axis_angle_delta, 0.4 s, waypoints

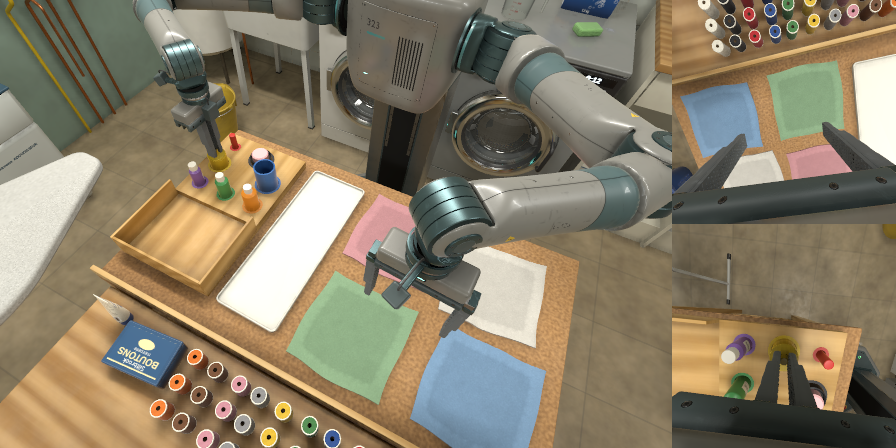R 473 -329 880, 0 0 -100, -100 -4 0, 13. L 657 307 1004, 0 0 -100, 0 -100 0, 128. Base. Camera 921 319 1585, -49 -29 -82, -53 85 2

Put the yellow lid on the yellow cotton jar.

right position: 0.0 0.0 -1.2; rotation: 0.67 0.74 0.00 0.2; gripper: 0.8
left position: 0.1 0.0 0.0
base: 0.0 0.0 0.0
